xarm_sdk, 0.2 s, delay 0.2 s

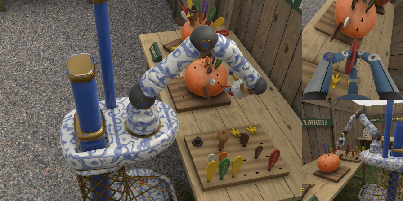R 512 99 219, -1 72 -70, 100 -3 -5, 1, tips 0 -11 145, 5 5 143, -5 6 143. Base. Camera -123 -958 1230, 16 72 -68, 98 -22 0
arm.set_servo_cartesian([512.3, 99.4, 219.1, -176.1, -45.8, 85.4])
arm.set_gripper_position(6)
arm.move_thumb(0.0, -10.7, 144.9)
arm.move_index(5.0, 5.1, 143.5)
arm.move_middle(-5.1, 5.6, 142.8)
base.move(0.0, 0.0, 0.0)

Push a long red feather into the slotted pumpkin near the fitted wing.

arm.set_servo_cartesian([512.3, 110.5, 214.5, -176.6, -46.1, 85.9])
arm.set_gripper_position(113)
arm.move_thumb(0.0, 11.4, 130.8)
arm.move_index(-18.0, -10.9, 122.5)
arm.move_middle(16.9, -10.4, 123.7)
base.move(-0.2, 0.1, 0.0)
